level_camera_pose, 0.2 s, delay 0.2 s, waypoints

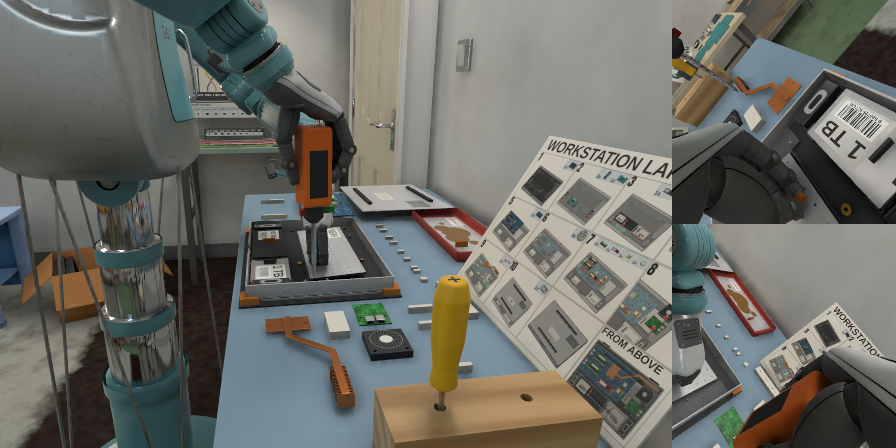R -30 121 617, 2 100 0, 91 -2 42, 36, tips 15 19 124, 20 70 125, 4 70 125. L -31 313 783, 8 99 14, -14 -13 98, 0, tips 15 -40 124, 24 -52 125, 6 -51 125. Base. Camera 348, 0 30 95, 100 0 0
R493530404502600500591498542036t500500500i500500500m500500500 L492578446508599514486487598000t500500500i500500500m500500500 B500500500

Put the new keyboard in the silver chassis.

R493530404502600500590498543022t502529492i500481494m500490497 L491579446508598516487485598000t503462478i496514493m498520487
